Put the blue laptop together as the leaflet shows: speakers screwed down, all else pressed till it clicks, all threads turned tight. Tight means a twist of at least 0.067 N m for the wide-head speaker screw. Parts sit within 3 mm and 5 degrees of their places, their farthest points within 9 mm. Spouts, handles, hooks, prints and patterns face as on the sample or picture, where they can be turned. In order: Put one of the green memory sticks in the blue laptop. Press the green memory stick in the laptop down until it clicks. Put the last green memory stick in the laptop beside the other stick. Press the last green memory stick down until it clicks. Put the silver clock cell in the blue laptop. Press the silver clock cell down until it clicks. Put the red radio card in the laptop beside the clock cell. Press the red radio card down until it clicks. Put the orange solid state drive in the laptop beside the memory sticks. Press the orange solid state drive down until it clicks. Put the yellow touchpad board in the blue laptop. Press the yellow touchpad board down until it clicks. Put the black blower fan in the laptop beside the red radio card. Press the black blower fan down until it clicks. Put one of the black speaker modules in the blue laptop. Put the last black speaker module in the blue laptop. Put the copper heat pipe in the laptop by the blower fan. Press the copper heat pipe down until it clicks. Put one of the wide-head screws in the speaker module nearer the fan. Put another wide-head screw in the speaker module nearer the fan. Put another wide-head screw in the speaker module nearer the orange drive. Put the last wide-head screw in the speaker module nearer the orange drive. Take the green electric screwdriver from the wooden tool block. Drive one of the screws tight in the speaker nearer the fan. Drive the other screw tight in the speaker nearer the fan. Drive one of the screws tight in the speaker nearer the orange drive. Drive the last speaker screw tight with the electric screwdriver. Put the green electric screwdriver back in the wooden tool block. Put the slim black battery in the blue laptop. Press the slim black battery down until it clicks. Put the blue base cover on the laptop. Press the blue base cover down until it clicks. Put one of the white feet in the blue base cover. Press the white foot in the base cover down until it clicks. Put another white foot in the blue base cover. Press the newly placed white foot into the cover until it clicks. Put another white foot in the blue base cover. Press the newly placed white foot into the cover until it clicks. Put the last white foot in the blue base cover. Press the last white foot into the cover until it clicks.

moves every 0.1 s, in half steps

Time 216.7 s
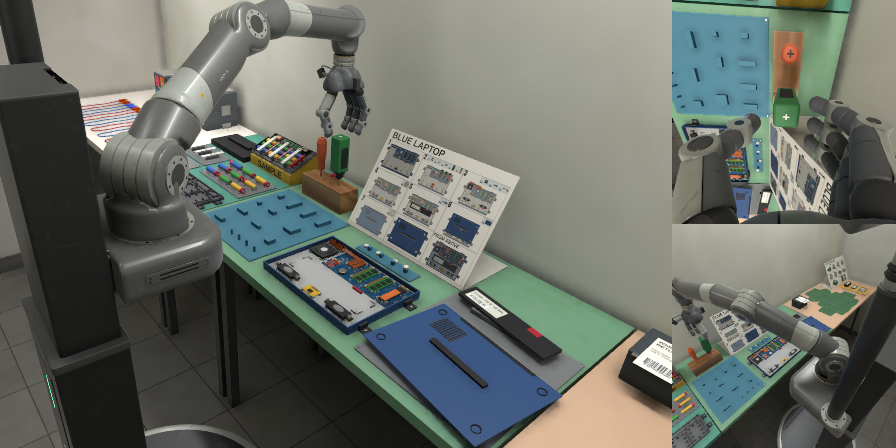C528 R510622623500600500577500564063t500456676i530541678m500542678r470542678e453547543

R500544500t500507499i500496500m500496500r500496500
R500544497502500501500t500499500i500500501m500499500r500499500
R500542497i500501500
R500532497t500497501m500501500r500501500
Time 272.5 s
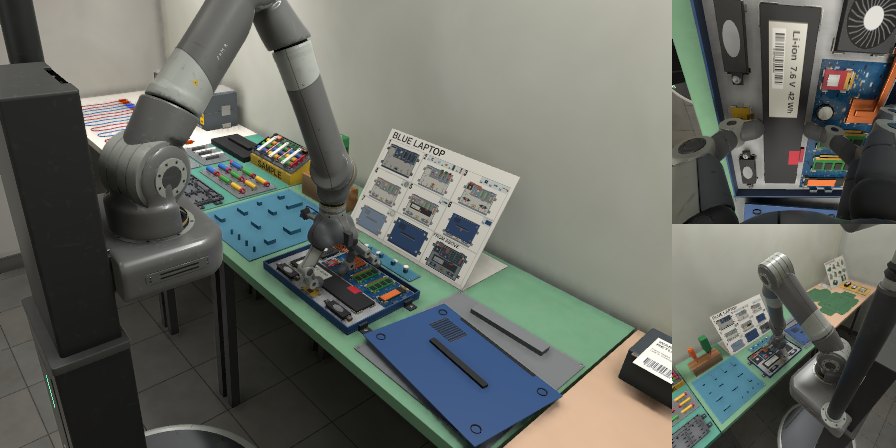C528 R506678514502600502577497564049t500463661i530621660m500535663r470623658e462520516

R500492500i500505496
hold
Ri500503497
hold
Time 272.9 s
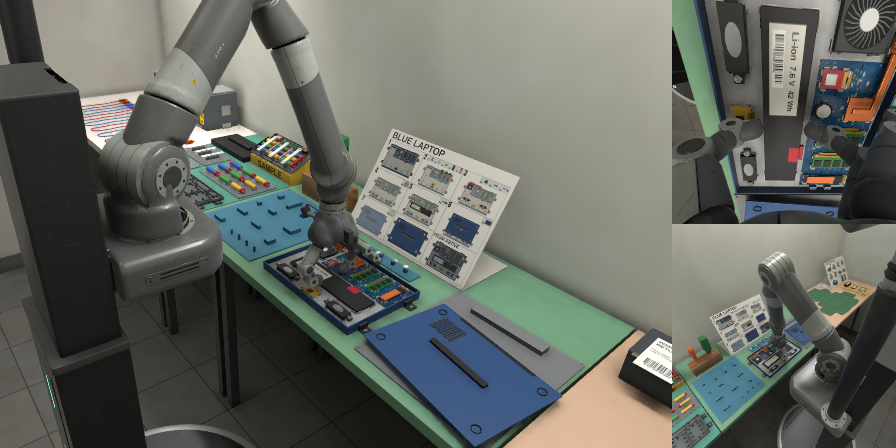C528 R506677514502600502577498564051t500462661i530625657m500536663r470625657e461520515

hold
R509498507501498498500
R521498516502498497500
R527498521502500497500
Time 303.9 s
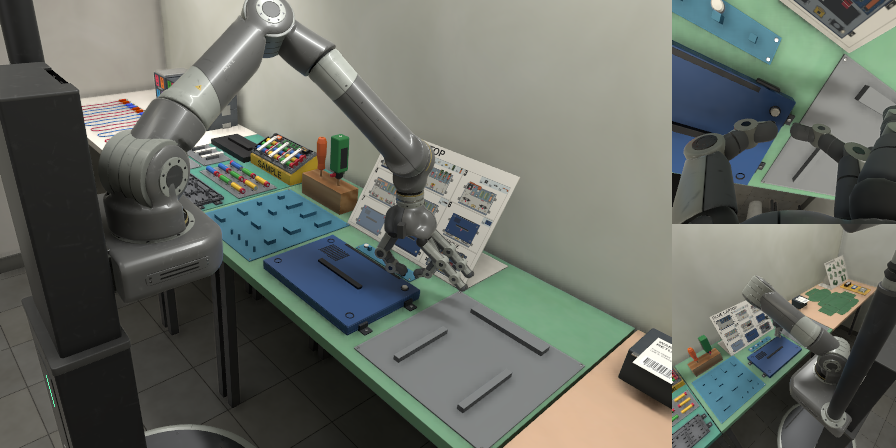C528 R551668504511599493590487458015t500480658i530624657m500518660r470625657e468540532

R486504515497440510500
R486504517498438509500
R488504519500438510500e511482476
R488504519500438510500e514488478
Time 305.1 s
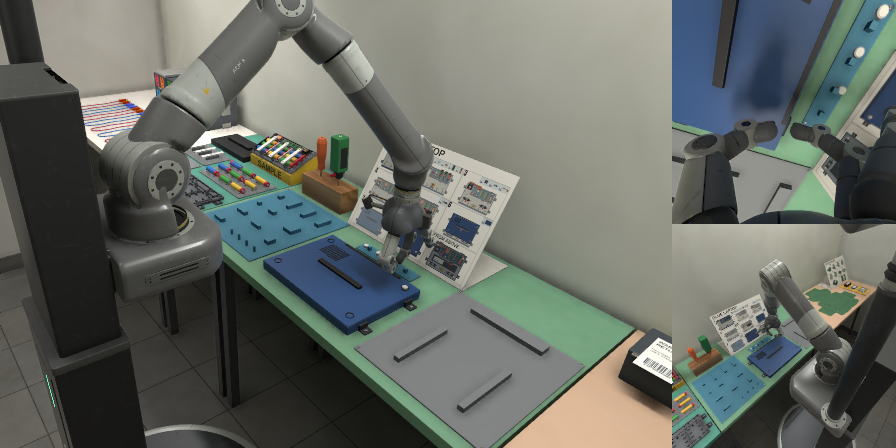C528 R545670519497600501548501588015t500480658i530624657m500518660r470625657e478531515

R499504527506438505500e518500484
R499502527508440503500e517504485
R501504528508440503500
R502506530508438503500
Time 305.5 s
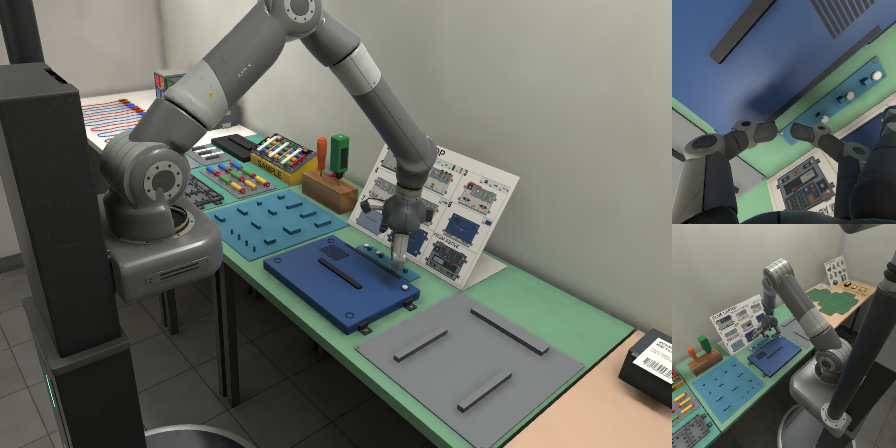C528 R545671525493600504502496600015t500480658i530624657m500518660r470625657e482531511

R504506531510438503500
R505508532510438503500
R508508532510438500500
R507508533512440501500
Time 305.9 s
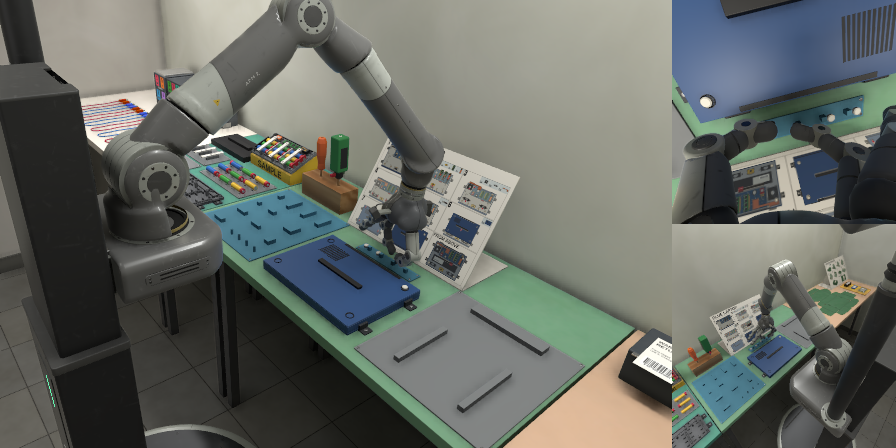C528 R546673532489599506455489589015t500480658i530624657m500518660r470625657e487534507

R507508536512440501500e526520490
R510510533512444501500e522522494
R509510530510452500500
R509508525508462499500
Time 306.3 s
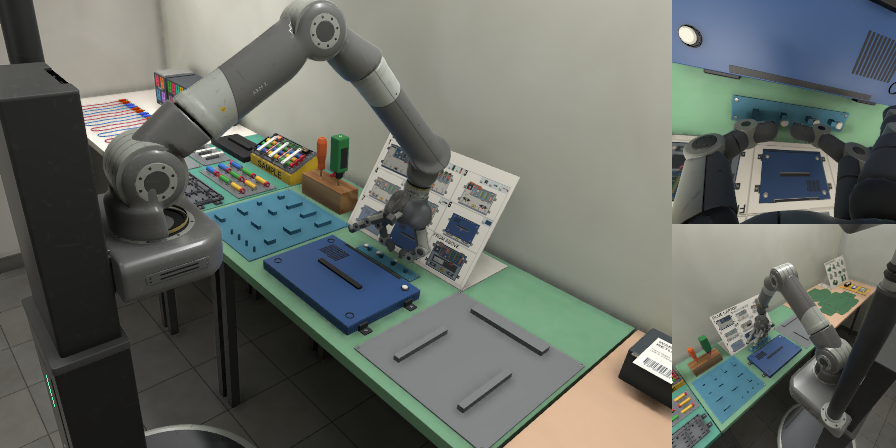C528 R548675539484598508422483561015t500480658i530624657m500518660r470625657e493539505

R506504518507476501500
R503502510504486501500
hold
R500500500501500498500
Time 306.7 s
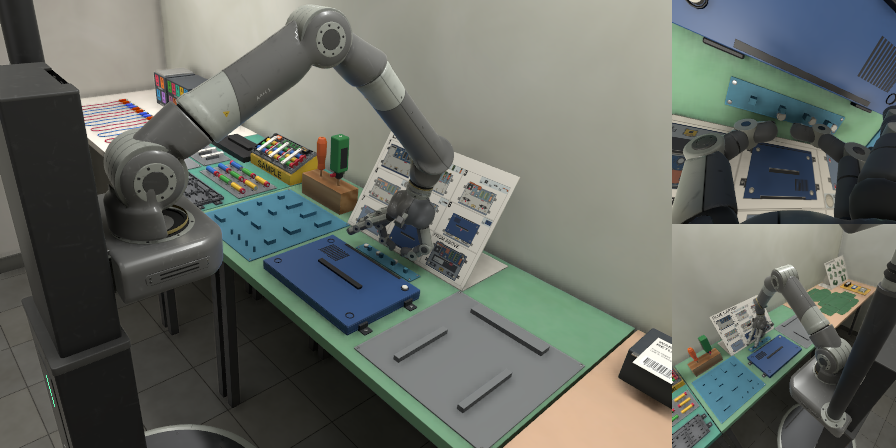C528 R549675542483598510415480549015t500480658i530624657m500518660r470625657e495541504

hold
hold
R500516500
R497532500
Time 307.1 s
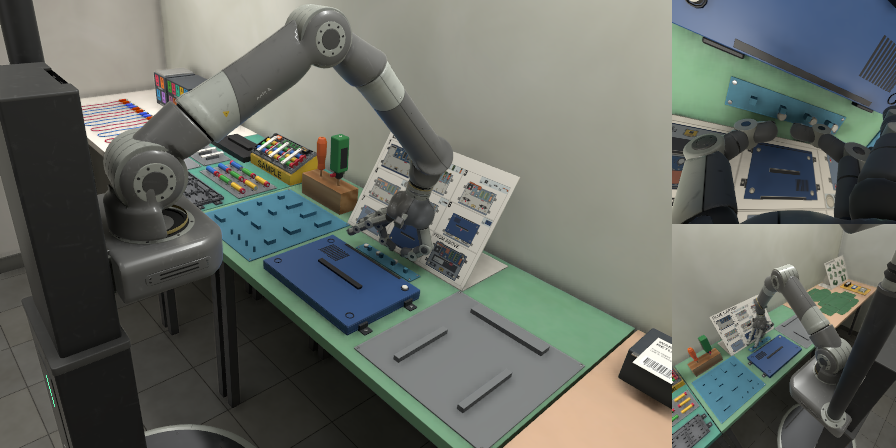C528 R549676542484598510415481549015t500480658i530624657m500518660r470625657e495541504

R497536500
R499528502498500499500
R500514500
R500504500
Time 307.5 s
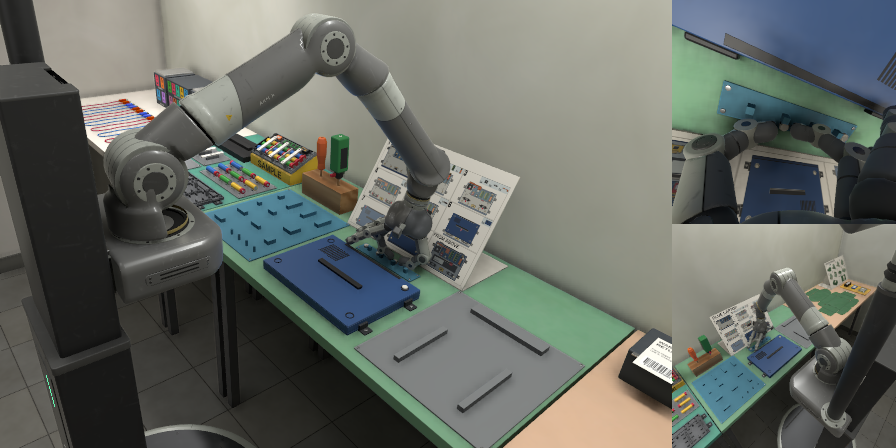C528 R548682542484598509415481550015t500480657i530624657m500518660r470625657e497544505

hold
hold
Rt500504501m500496500
Rt500505501m500495500
Rm500495500
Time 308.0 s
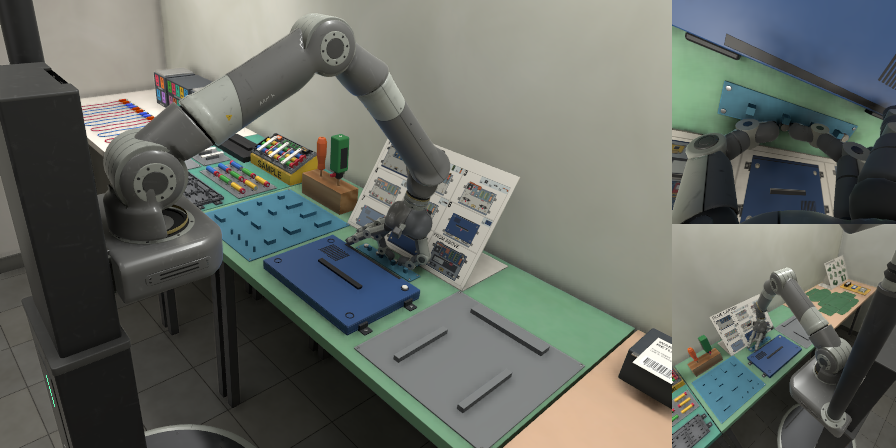C528 R548682542484598509415482550011t500482658i530624657m500516660r470625657e497544505

Rt500504500m500495500
Rt500499500m500499499
Rt500500499i500498502m500496497r500498502
Rt500502498i500493506m500493496r500493506
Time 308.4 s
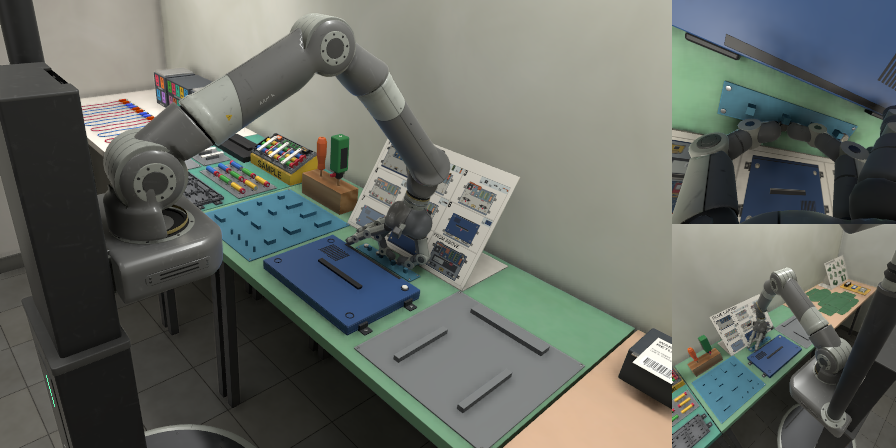C528 R548682542484598509415482550007t500484658i530624657m500514660r470624657e497544505

Rt500504498i500493506m500492496r500493506
R500500500i500492506m500493496r500492506
Ri500492506m500492496r500492506
Rt500505497i500492506r500492506
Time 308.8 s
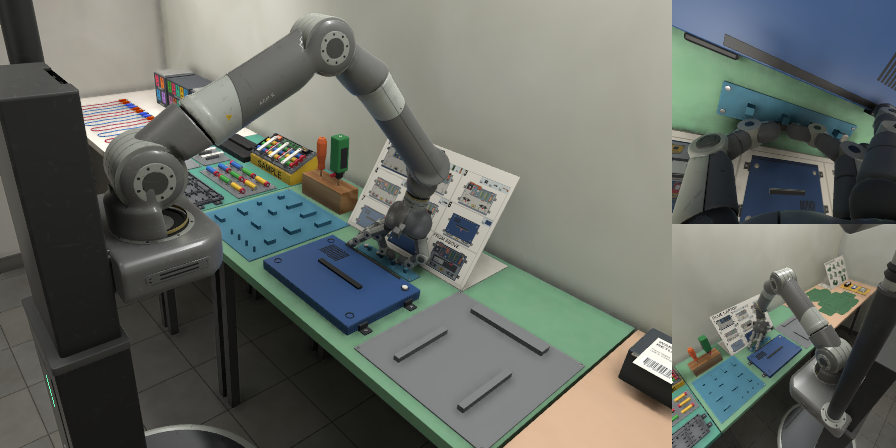C528 R548682542484598509415481550006t500483658i530617663m500513660r470615665e497544505

Ri500492506r500492505
Rr500492505
R500500500i500492505r500492505
R497486500i500492505r500492505
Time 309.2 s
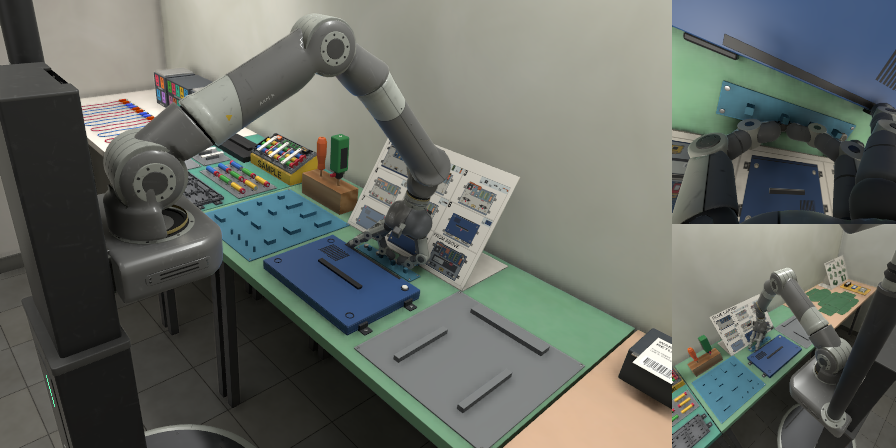C528 R548682542483598510415481550006t500483658i530615665m500513660r470605671e497544505

R490470503500502497500i500492505r500492504
R465456513496502495500i500492505r500495502
R433452524495504494500i500492505r500497501
R410462534493506489500i500492505r500497501
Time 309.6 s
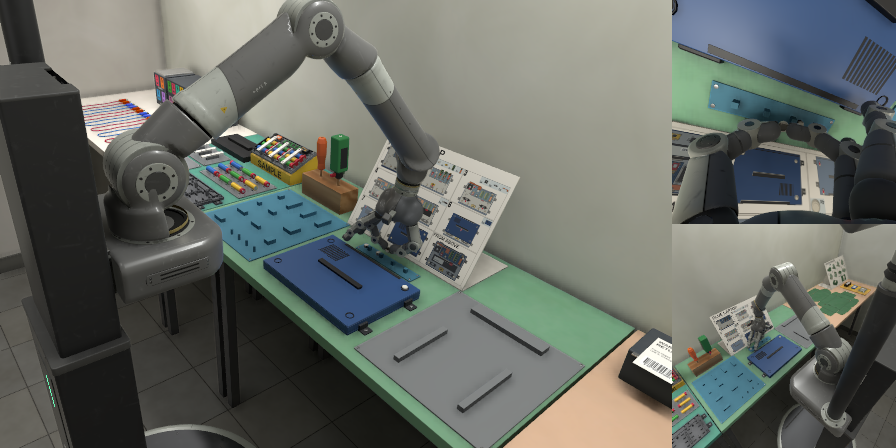C528 R540674545487599508416484552006t500483658i530605671m500513660r470597675e489535506

R398478537491506488500i500492504e415446541
R394492539491506488500e413458546
R395498540493506489500e417468545
R407500534493504492500i500497501e426478536
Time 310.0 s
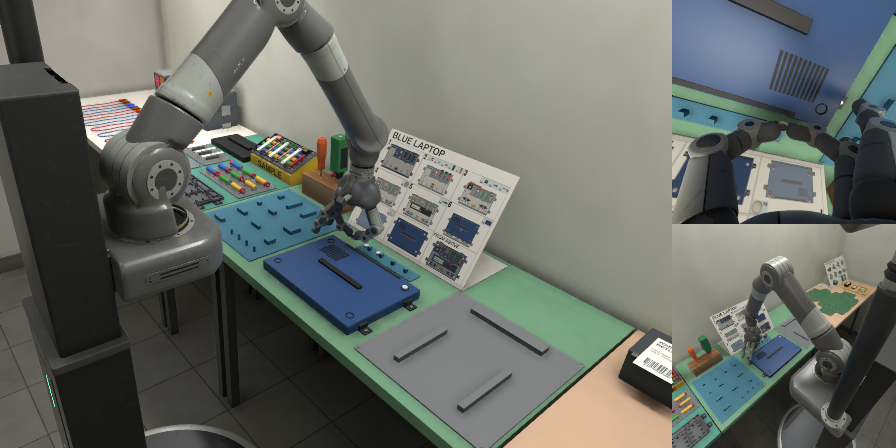C528 R518671553496600503418495556006t500483658i530597675m500513660r470595676e470525515

R425502528495504494500
R455512516496502495500
R481520505
R496516502
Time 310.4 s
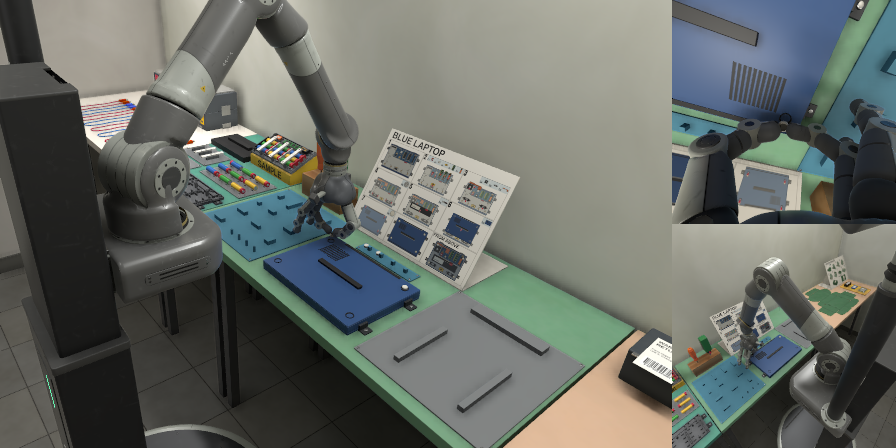C528 R507673557501600500418500558006t500483658i530595676m500513660r470595676e462524520

hold
hold
hold
R498506499
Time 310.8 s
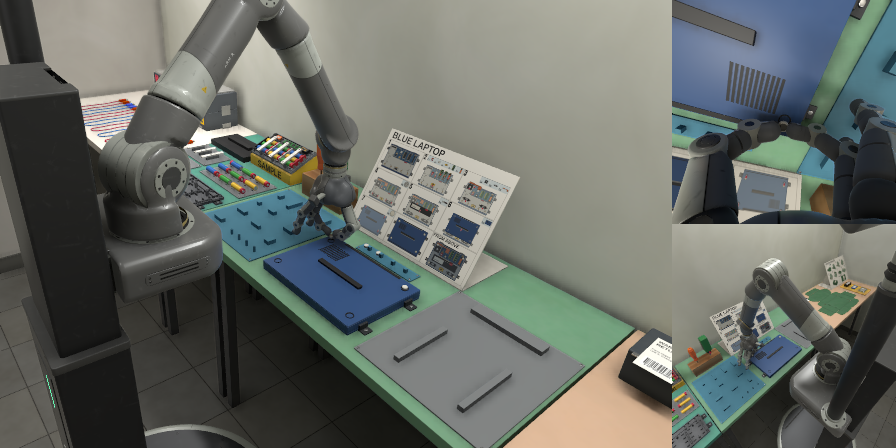C528 R507674557500600500418500558006t500483658i530595676m500513660r470595676e462525521

R497512500497500500500
R497514500
R499512502
hold
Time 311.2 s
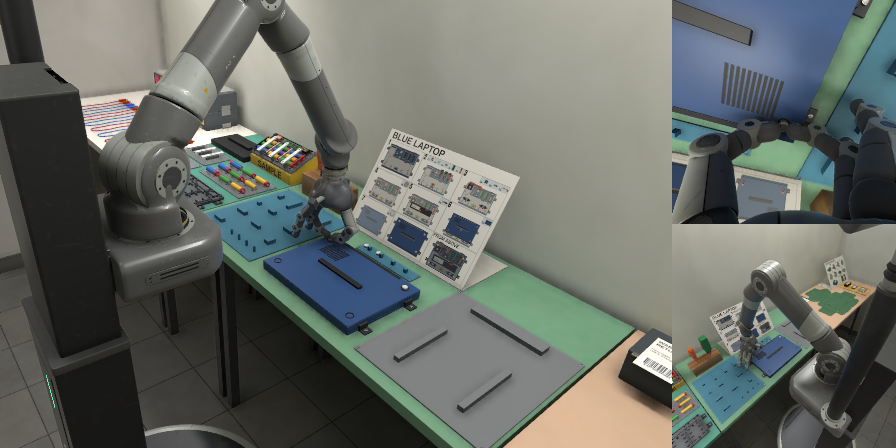C528 R506677558500600499418500558006t500483658i530595676m500513660r470595676e463526522

hold
hold
Rt500504498m500494498
Rt500501499m500498499
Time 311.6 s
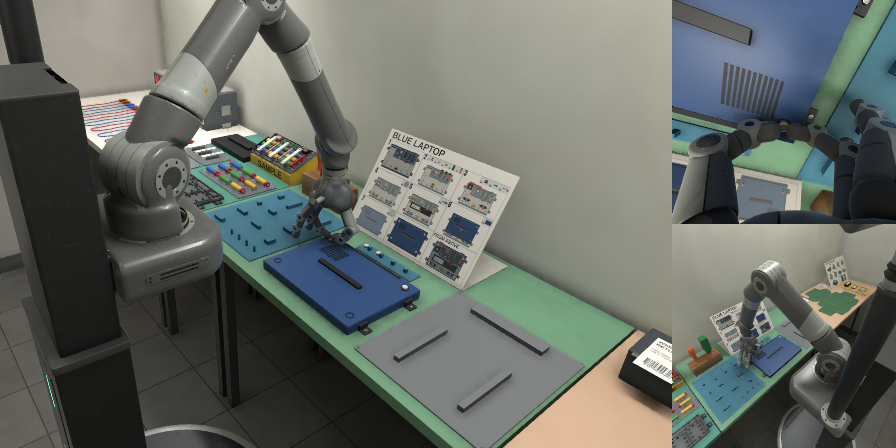C528 R506677558500600499418500558006t500483658i530595676m500513660r470595676e463526522

Rt500499500m500501500
Rt500498500m500502500
Rt500497500
Rt500498500i500511494m500502500r500511494
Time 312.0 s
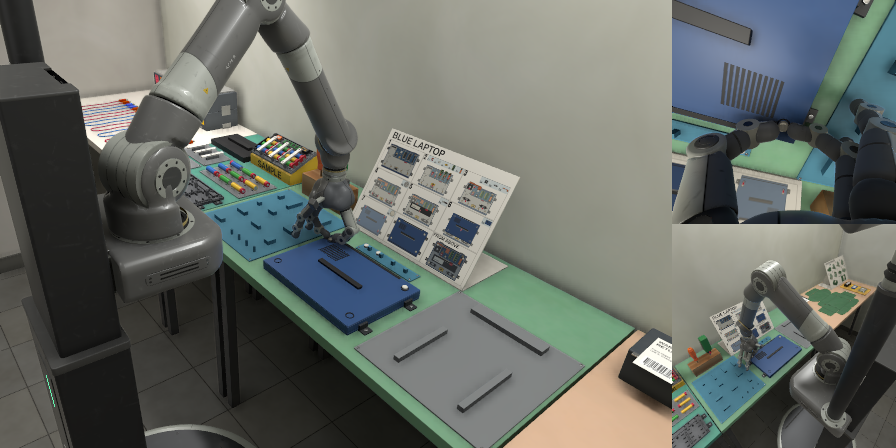C528 R506677557500600499418500558010t500481658i530595676m500515660r470595676e463526522

Ri500520489m500502500r500517491
Ri500520488r500517490
Ri500517488r500515490
R500498500i500511491r500513490
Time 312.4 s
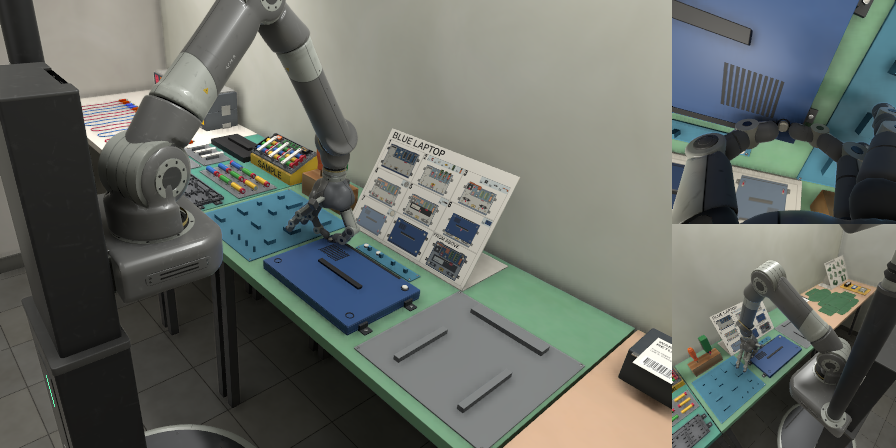C528 R506677557500600499418500558012t500481658i530618662m500516660r470616664e463526522

R500494500i500508494r500510492
R500490500r500506495
R500490500t500501500i500502498
R500494500
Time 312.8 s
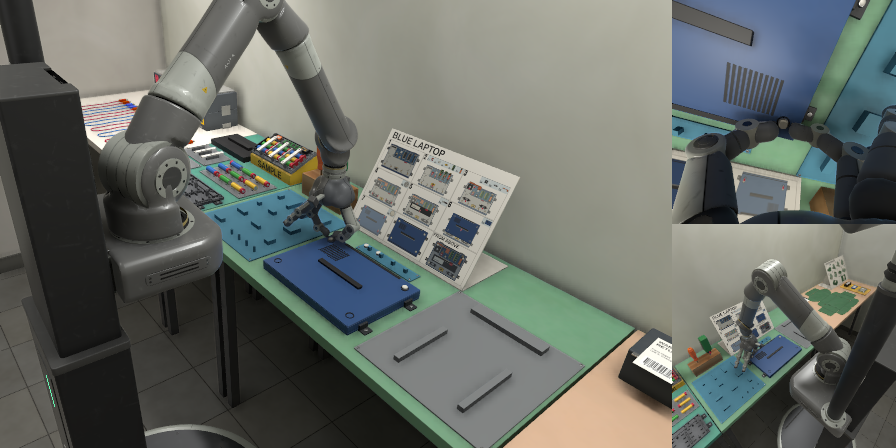C528 R506675558500600499418500558012t500481658i530624658m500516660r470624657e462525522

hold
hold
R492498504507500508500
R485498509512500514500
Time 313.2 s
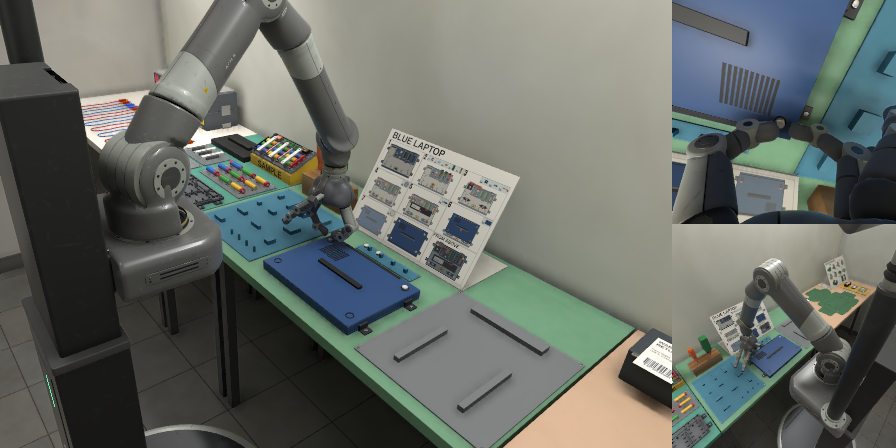C528 R505675558496600502419496558011t500482658i530624657m500516660r470624657e464525520

R488500509511500516500
R491502508510500513500
R494506505
R497508500
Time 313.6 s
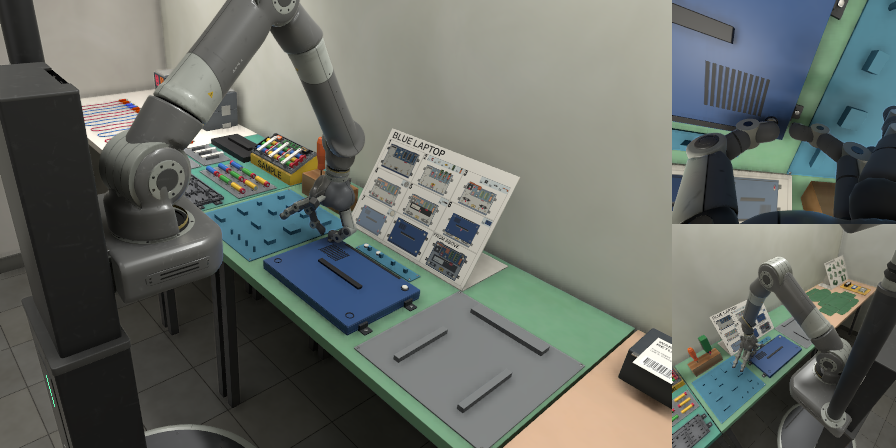C528 R503675560489599508419487557011t500482657i530624657m500516660r470624657e470525516

R497510500
R497512500t500499501
R497516500
R497520500
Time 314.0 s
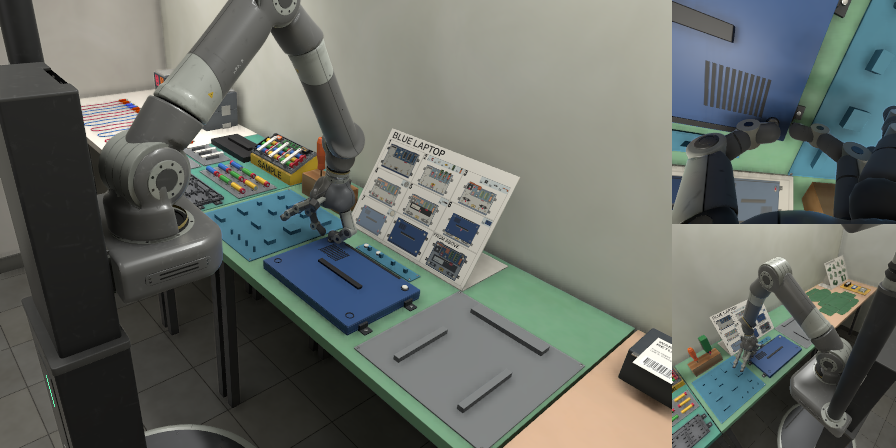C528 R504676560490599508419487557010t500484655i530624657m500516660r470624657e470526516

R494522501t500497504
R494524501500500503500
R493526502t500495507
R492530504t500494508
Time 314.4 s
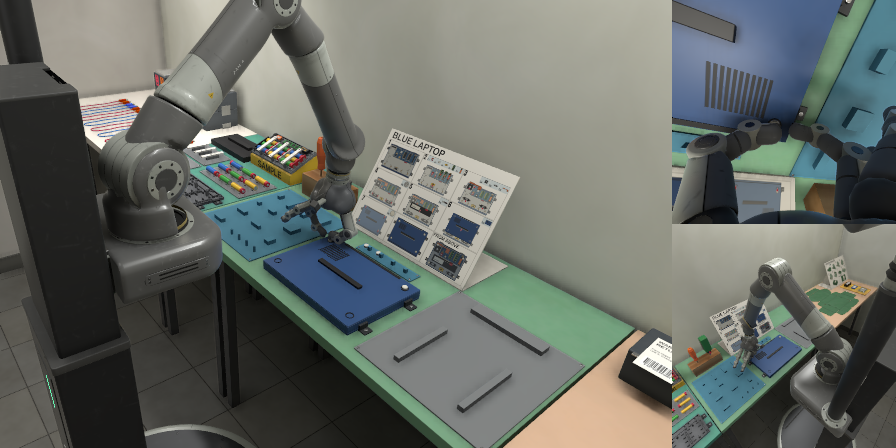C528 R504677559490599508419488558008t500485653i530624657m500516660r470624657e471527516

Rt500493509
Rt500492510
Rt500491511
Rt500490512
Rt500489513
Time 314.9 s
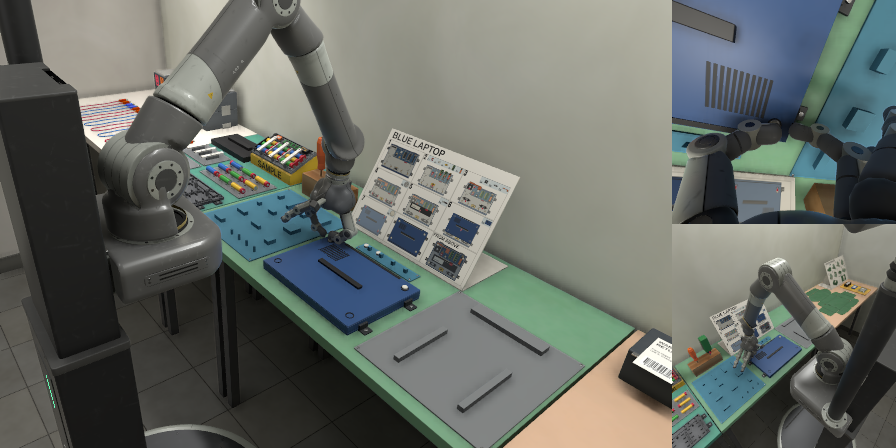C528 R504677559491599508419488558008t500485653i530624657m500516660r470624657e470527517

R492532504t500488513
R492536504t500487514
Rt500486514
Rt500485515
Rt500484515
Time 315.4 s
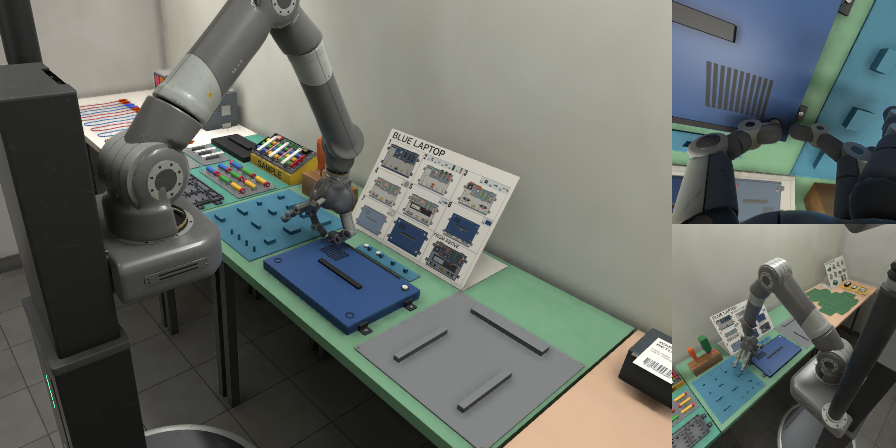C528 R504677559491599508419488558008t500485654i530624657m500516660r470624657e470526517

Rt500483516
R492536504t500482516
R492524504
R493506502t500481515
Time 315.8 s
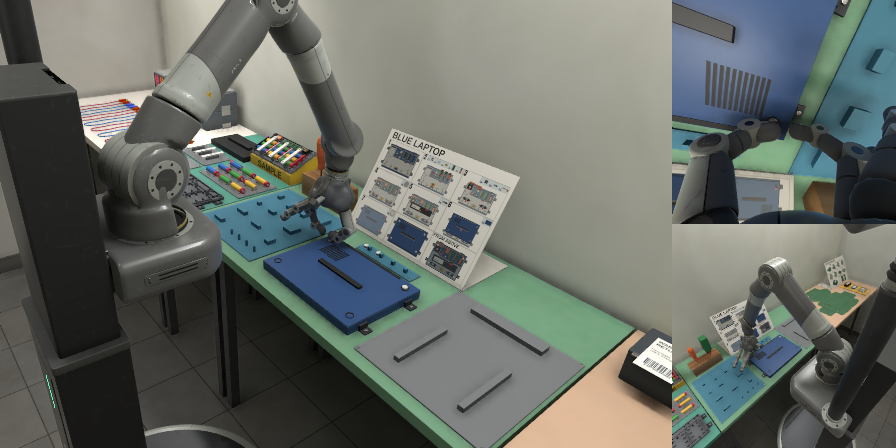C528 R503675560491599508419488558011t500482659i530624657m500516660r470624657e470526517

R494486501
R498468499t500484509
R502464497t500489504e487480487
R501470498t500505495
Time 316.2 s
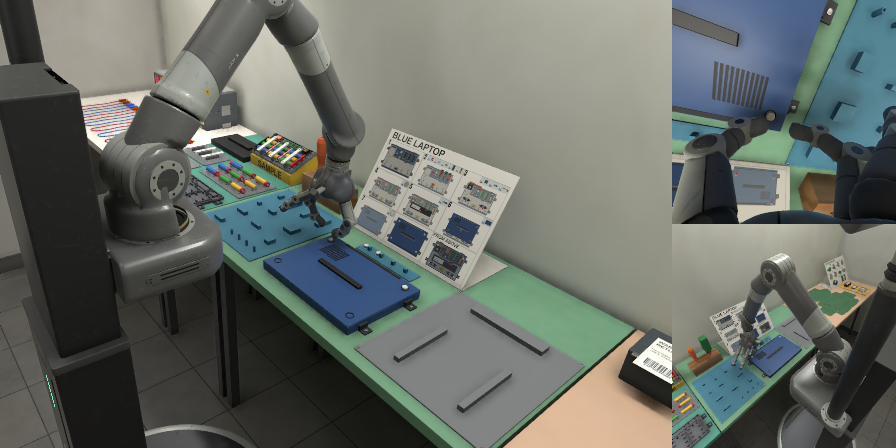C528 R503669560489599508419487557026t500467669i530624657m500516660r470624657e467522514

R500484500t500512490
R500496500t500512490
Rt500508494
Rt500504497
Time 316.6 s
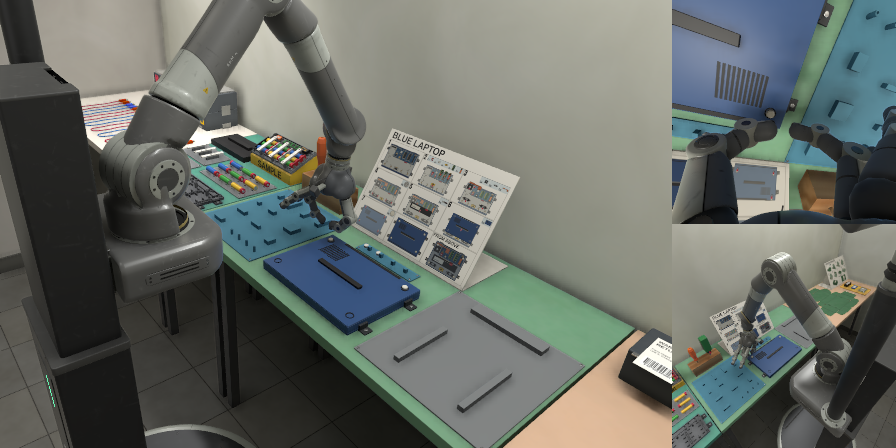C528 R503667560489599508419486557013t500480659i530624657m500516660r470624657e466521513

hold
hold
R510502500498490499500t500499499m500502500
R522504502500478497500
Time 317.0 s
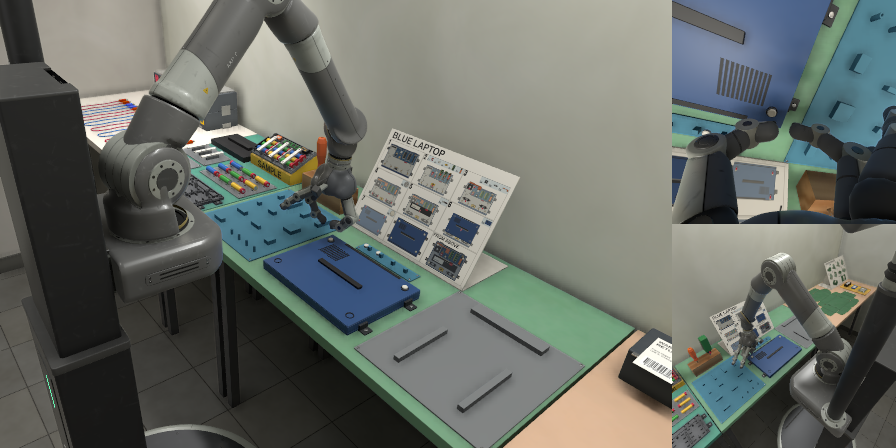C528 R504667560489599507417487555013t500481658i530624657m500517660r470624657e467521513

R537508501501464496500
R550510501501452496500t500499500
R557510501499446494500
R560510501499442494500
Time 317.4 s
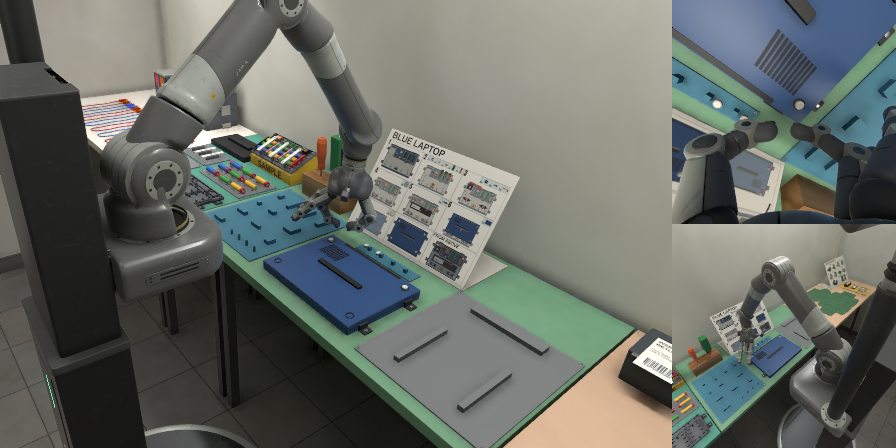C528 R514669560490599504403490524015t500480658i530624657m500518660r470624657e473526513

R559512503499442494500
R559512503498444496500
R549512502500450497500
R540510501500460497500e539524482
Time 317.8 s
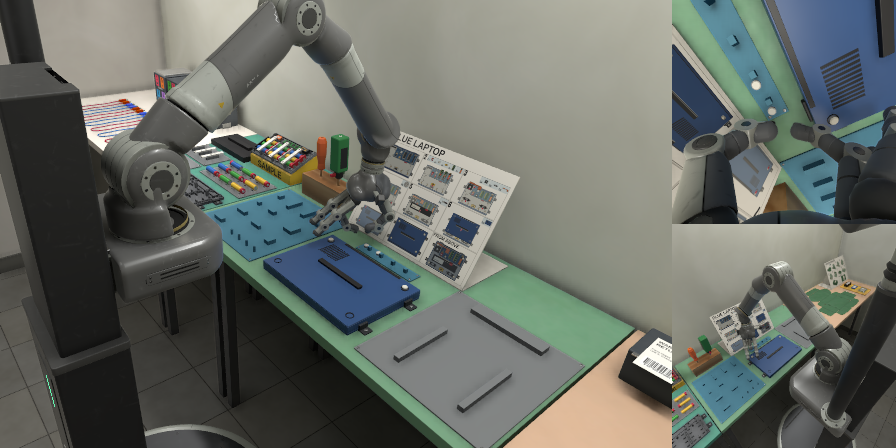C528 R527672561492600499403492477015t500480658i530624657m500518660r470624657e482532512

R530508501500472497500e536520480
R520506500498484499500e523514487
R507504501500492500500e509508495
Re501500498
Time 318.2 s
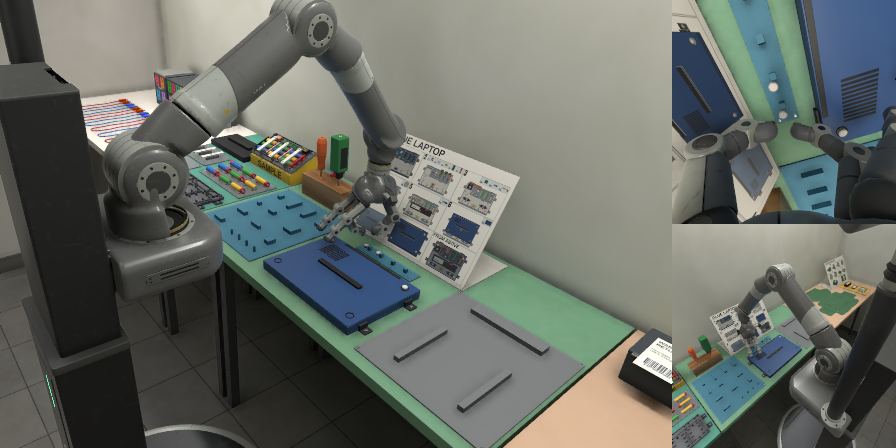C528 R531673561493600498406493466015t500480658i530624657m500518660r470624657e488536509

hold
hold
Rt500502508i500502499m500491502r500502498
Rt500513509m500491503
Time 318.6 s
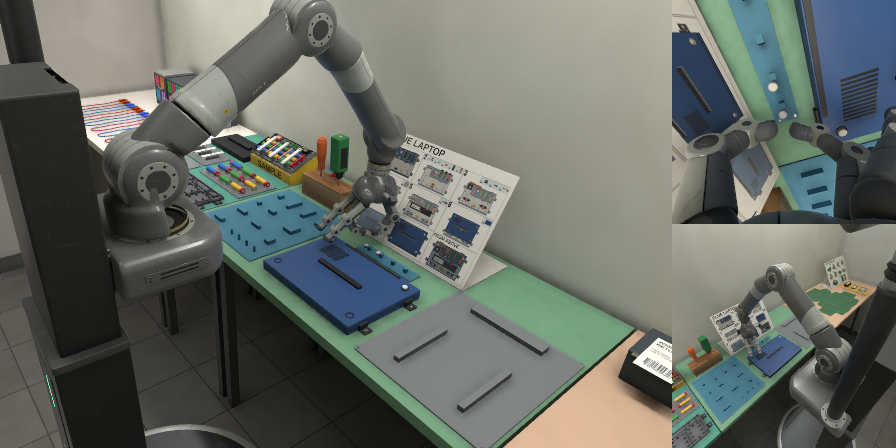C528 R531673561493600498406493467011t500480662i530626655m500514662r470625656e488536509

Rt500514507m500491503
Rt500511504m500490502
Rm500490501
Rt500503501m500491502
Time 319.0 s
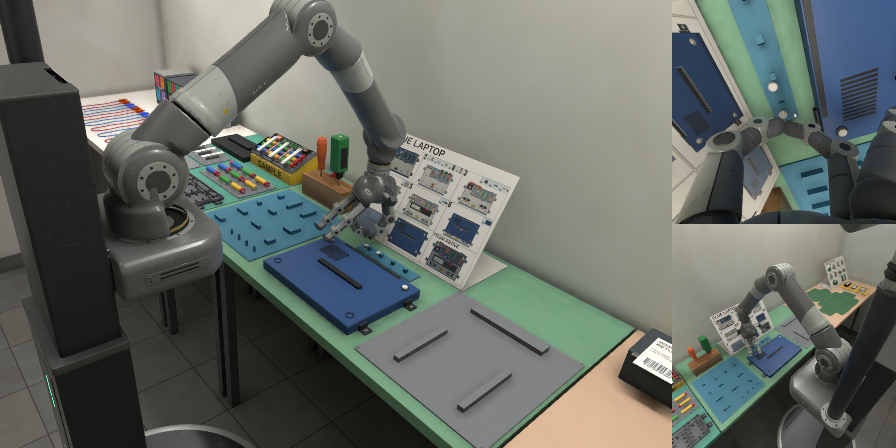C528 R531673561493600498406493467000t500490669i530626655m500508667r470626655e487536509

Rt500503500m500495503
Rm500497503
Rt500503500m500500504
Rt500501501m500501504
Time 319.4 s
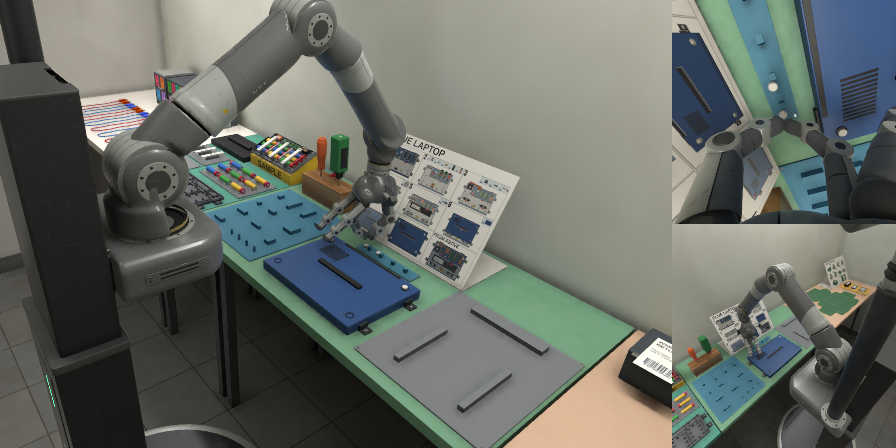C528 R531673561493600498406493467000t500488672i530626655m500509673r470626655e487536509

Rt500498503m500502504
Rt500497503m500503504
Rt500496502m500507503
Rt500495501
hold
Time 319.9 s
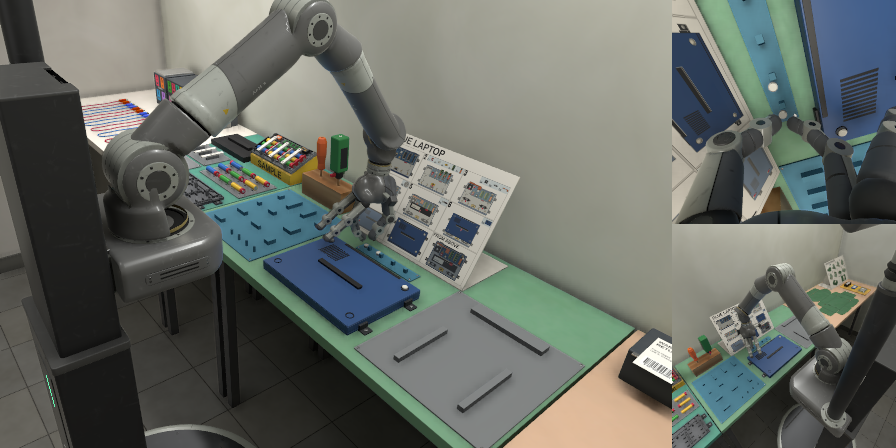C528 R531673561493600498406493467008t500484676i530626655m500515678r470626655e487536509

hold
hold
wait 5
Rt500504500m500496500
hold
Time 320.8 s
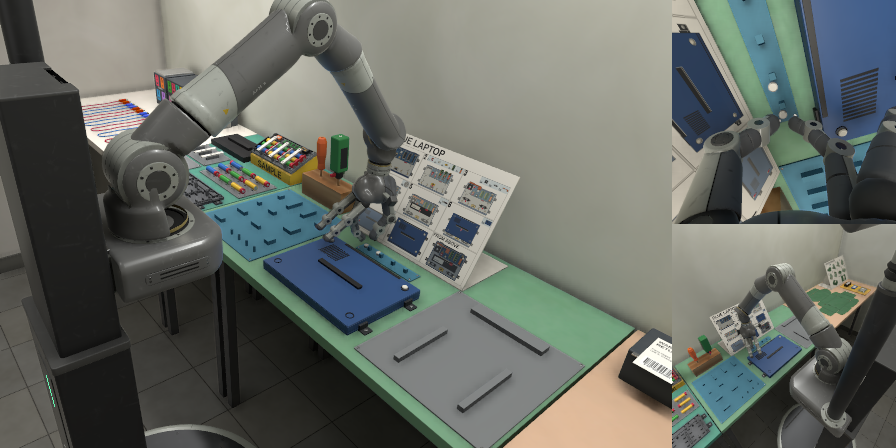C528 R531673561493600498406493467009t500483676i530626655m500515678r470626655e487536509

hold
hold
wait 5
R500506500
R500514500498500499500e508510499
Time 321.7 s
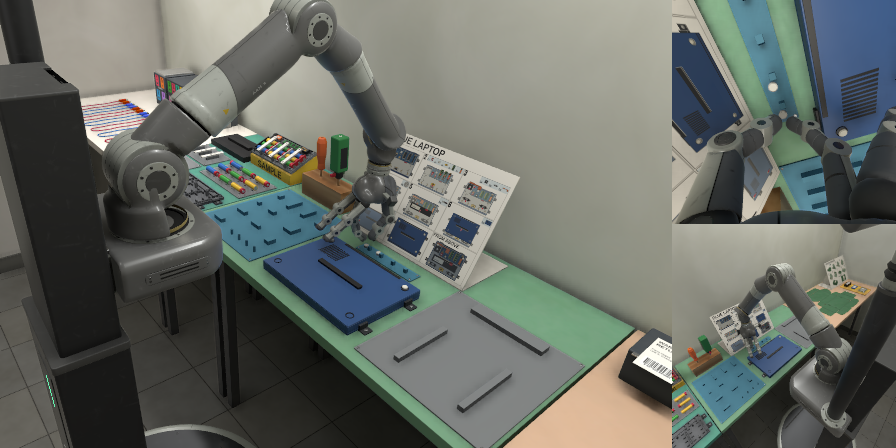C528 R531674561493600498406493467004t500485676i530626655m500513678r470626655e488536509

R499518502e512512497
R499516502e511510496
R500512500
R500510500
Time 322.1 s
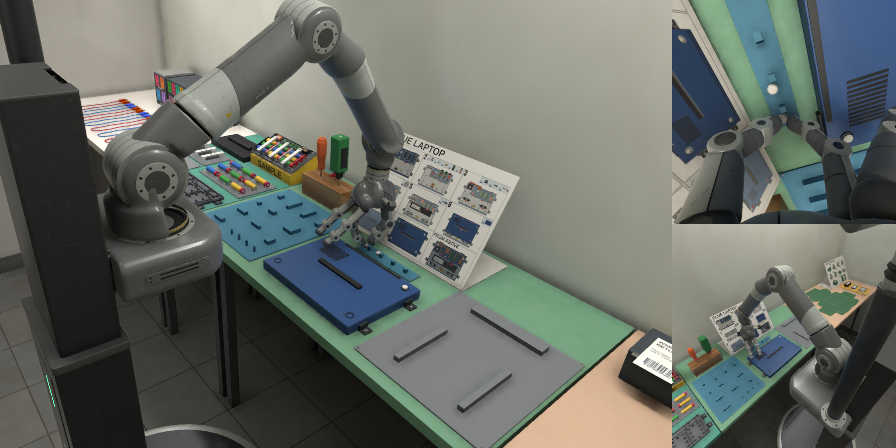C528 R531677561494600497406493467004t500485676i530626655m500513678r470626655e490538509

hold
R502502501
R506500502
R510500503
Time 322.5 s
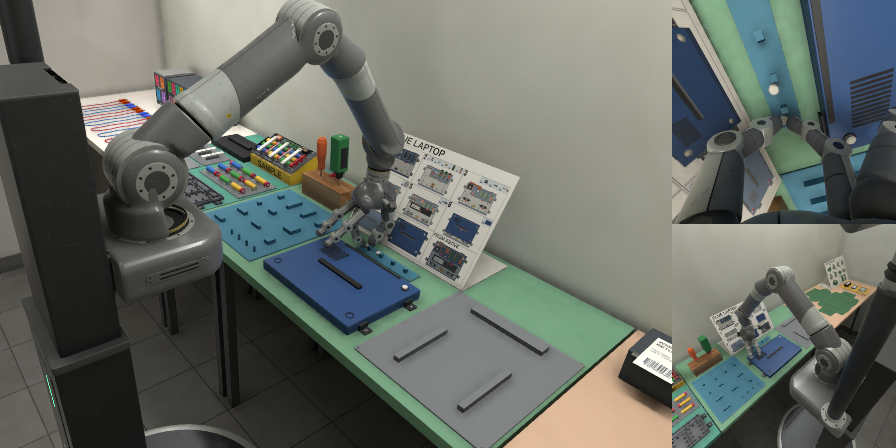C528 R531678561494600497406493467004t500485676i530626655m500513678r470626655e490539509

R512500504
R510500503e511506493
R506500502e509504492
R503498500
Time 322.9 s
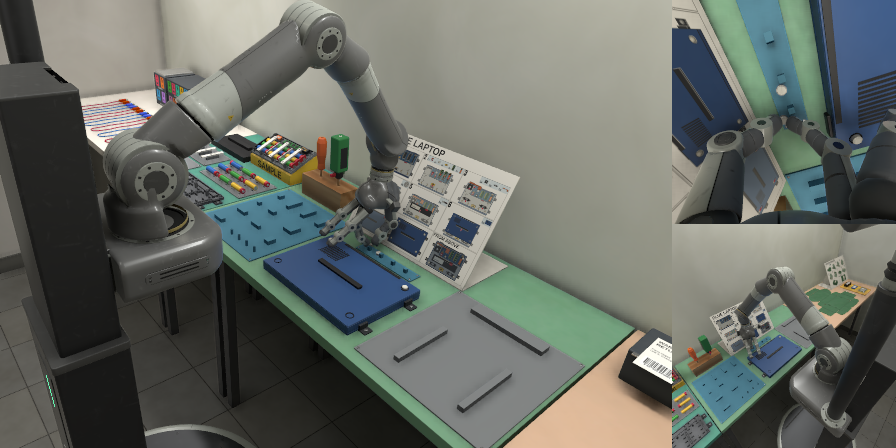C528 R534678562494600497406493467004t500485676i530626655m500513678r470626655e492541508

R499488502
R499478502e499488489
R500478500e498488486
R501482498
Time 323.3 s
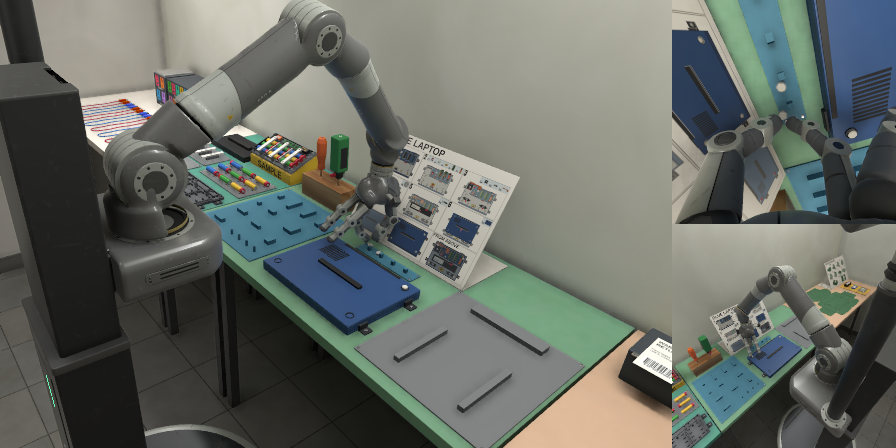C528 R533674562494600497406493467004t500485676i530626655m500513678r470626655e492539507

R500490500
hold
hold
Rt500485500i500498501m500517499r500499501
